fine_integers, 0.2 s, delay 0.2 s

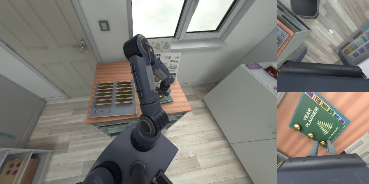R 173 -487 71, 0 0 -100, -99 -14 0, 30. L 471 358 301, 0 0 -100, 0 100 0, 110. Base. Head -46 56. Camera 22 -52 755, 39 -40 -83, -72 -69 0
17308,-48704,7126,-23673,20648,-20,2965,47120,35764,30062,1,-31396,-4,11000,0,0,0,-8030,9752

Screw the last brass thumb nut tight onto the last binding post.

17336,-48642,7080,-28340,13562,10,2965,47105,35754,30077,1,-31408,1,11000,18,3,6,-8020,9749
